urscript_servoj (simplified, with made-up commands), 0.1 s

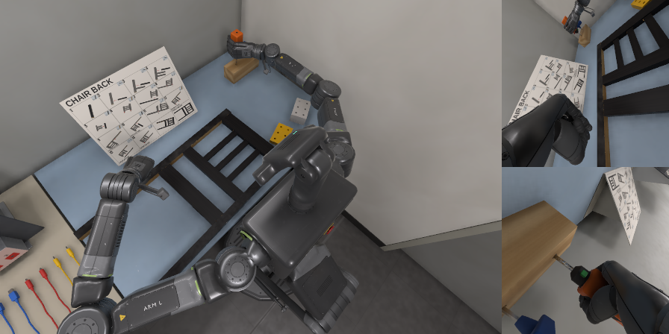R joints 80 52 -67 55 -35 22 18, 774 -439 159, 96 -27 -9, 26 96 -10, 0, tips 15 40 119, 20 54 121, 5 44 121, -12 48 119, -30 59 109. L joints 110 70 -89 120 89 -60 -7, 477 236 153, 21 14 -97, -57 82 -1, 0, tips 21 -44 80, 18 -47 124, 6 -44 75, -10 -41 66, -22 -39 60. Torso joints 198. Base. Camera 35 244 930, 26 -34 -90, -70 -71 7
right: servoj([1.3884, 0.9087, -1.1750, 0.9606, -0.6036, 0.3843, 0.3134])
right: rq_move(255)
right: set_thumb([0.015, 0.040, 0.119])
right: set_index([0.020, 0.054, 0.121])
right: set_middle([0.005, 0.044, 0.121])
right: set_ring([-0.012, 0.048, 0.119])
right: set_little([-0.030, 0.059, 0.109])
left: servoj([1.9156, 1.2131, -1.5519, 2.0900, 1.5506, -1.0413, -0.1206])
left: rq_move(255)
left: set_thumb([0.021, -0.044, 0.080])
left: set_index([0.018, -0.047, 0.124])
left: set_middle([0.006, -0.044, 0.075])
left: set_ring([-0.010, -0.041, 0.066])
left: set_little([-0.022, -0.039, 0.060])
set_torso([0.198])
set_base([0.000, 0.000, 0.0000])

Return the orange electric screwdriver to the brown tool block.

right: servoj([1.3759, 0.9046, -1.1667, 0.9551, -0.5993, 0.3863, 0.3033])
right: set_thumb([0.016, 0.069, 0.104])
right: set_index([0.020, 0.039, 0.115])
right: set_middle([0.005, 0.038, 0.118])
right: set_ring([-0.012, 0.047, 0.119])
right: set_little([-0.028, 0.056, 0.109])
left: set_thumb([0.021, -0.044, 0.081])
left: set_index([0.017, -0.048, 0.124])
left: set_little([-0.023, -0.039, 0.061])
set_base([0.000, 0.000, 0.0001])
